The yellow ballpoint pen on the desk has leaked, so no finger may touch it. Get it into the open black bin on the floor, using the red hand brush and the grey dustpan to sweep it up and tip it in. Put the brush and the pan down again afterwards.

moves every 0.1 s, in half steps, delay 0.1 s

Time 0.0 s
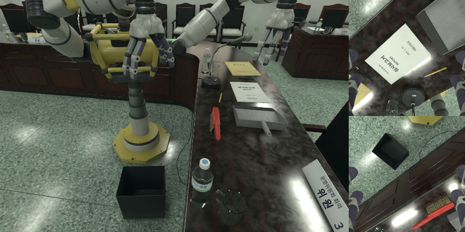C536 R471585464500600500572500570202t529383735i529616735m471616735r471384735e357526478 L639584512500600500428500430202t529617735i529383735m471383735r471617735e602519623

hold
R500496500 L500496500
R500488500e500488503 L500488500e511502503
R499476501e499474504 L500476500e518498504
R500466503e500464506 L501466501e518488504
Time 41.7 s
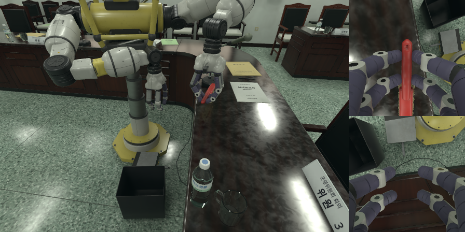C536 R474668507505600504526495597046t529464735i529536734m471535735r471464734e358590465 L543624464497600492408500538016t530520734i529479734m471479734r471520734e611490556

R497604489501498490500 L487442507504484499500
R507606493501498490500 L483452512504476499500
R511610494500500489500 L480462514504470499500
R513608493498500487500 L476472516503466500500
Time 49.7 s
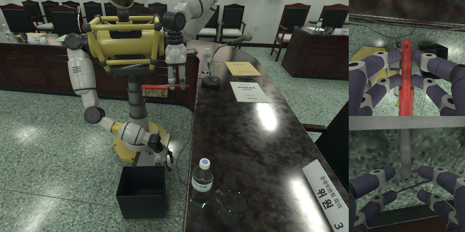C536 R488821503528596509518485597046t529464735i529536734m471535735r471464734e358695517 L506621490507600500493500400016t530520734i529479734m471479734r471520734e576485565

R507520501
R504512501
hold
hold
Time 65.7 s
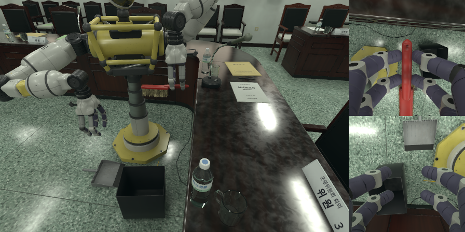C536 R379686472505600498508502600062t529456735i529544735m471544735r471457735e259622480 L506621490507600500493501400016t530520734i529479734m471479734r471520734e576486565

R561404518
R560404519
R560402519
R560406519
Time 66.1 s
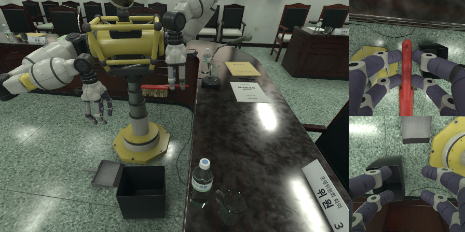C536 R392665476505600498508502600062t529456735i529544735m471544735r471457735e274613468 L506621490507600500493501400016t530520734i529479734m471479734r471520734e576486565

R560404519e577438458
R560406519
R561404520
R563412525
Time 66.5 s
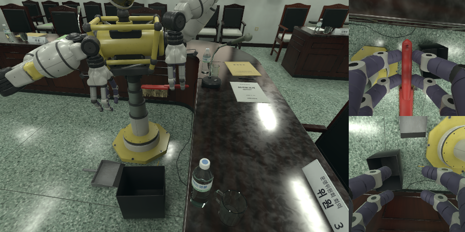C536 R404644480505600498508502600062t529456735i529544735m471544735r471457735e291600459 L506621490507600500493501400016t530520734i529479734m471479734r471520734e576486565

R567418529
R575428537
R580440544
R575452543e573422493
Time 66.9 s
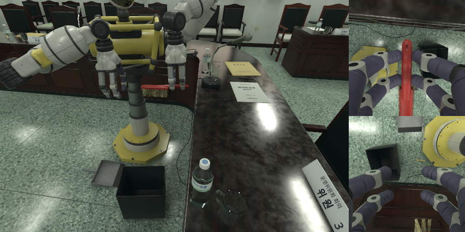C536 R418627486505600499508501600062t529456735i529544735m471544735r471457735e310587454 L506621490507600500493501400016t530520734i529479734m471479734r471520734e576486565

R567462540e545400502
R548474531e521404510
R531484519e502428510 L500498500
R513494510e492468506
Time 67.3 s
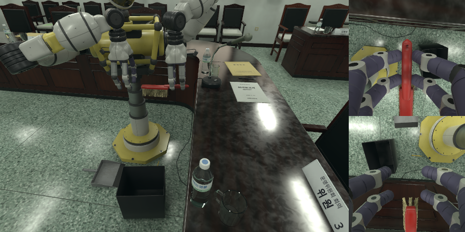C536 R431619494503600498507501600062t529456735i529544735m471544735r471457735e324567454 L506621490507600500493501400016t530520734i529479734m471479734r471520734e576486565

hold
hold
hold
R510502498t500505500i500495500m500495500r500506500e499492501
